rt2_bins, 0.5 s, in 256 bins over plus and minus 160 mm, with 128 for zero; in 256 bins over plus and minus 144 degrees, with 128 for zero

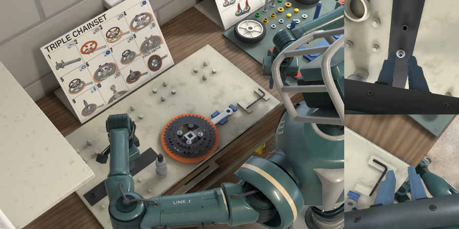R 331 -253 77, 0 -1 -100, -76 -65 0, 23. L 482 300 58, -1 0 -100, 98 -18 -1, 22. Base. Camera -178 693 1347, 43 -39 -81, -71 -70 -4

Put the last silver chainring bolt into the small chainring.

0 133 127 128 128 128 128 202 133 127 128 128 128 128 205 125 129 128
